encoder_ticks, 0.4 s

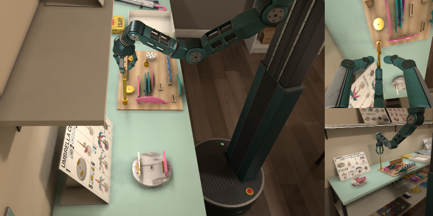R joints 17 46 72 -25 -85 -144, 613 -209 246, 0 0 -100, -54 84 0, 27, tips 0 -22 153, 19 11 153, -19 11 152. Torso joints 788. Base. Camera 881 903 1183, -27 -64 -72, -94 32 7
2240,2566,2864,1768,1078,404,27,0,-22,153,19,11,153,-19,11,152,788,0,0,2048

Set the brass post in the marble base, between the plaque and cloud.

2239,2534,2800,1761,1166,446,27,0,-21,152,19,11,153,-19,11,152,788,0,0,2048
